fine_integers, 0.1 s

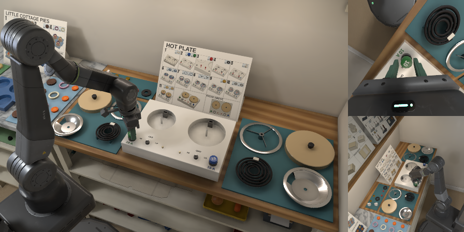R 431 -86 106, 0 0 -100, 47 88 0, 40. Base. Camera -101 -733 1019, 55 44 -71, 62 -79 -1
43118,-8581,10609,-7535,-30473,32,4045,0,0,0

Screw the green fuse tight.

43093,-8616,10564,-7564,-30465,30,45,4,-8,-1
